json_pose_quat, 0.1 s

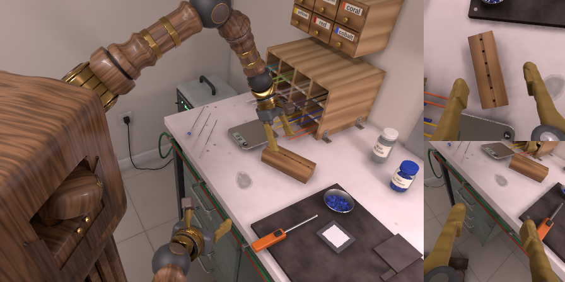R 325 195 115, 8 87 -49, 100 -9 0, 85. L 462 544 123, 47 -18 -86, -37 -93 0, 85. Camera 459 -256 779, -21 73 -66, 96 28 1
{"right": {"position": [0.325, 0.195, 0.115], "rotation": [0.342, -0.637, -0.581, -0.374], "gripper": 0.085}, "left": {"position": [0.462, 0.544, 0.123], "rotation": [0.049, 0.948, -0.181, 0.256], "gripper": 0.085}}

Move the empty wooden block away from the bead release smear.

{"left": {"position": [0.456, 0.538, 0.138], "rotation": [0.051, 0.949, -0.181, 0.255]}}
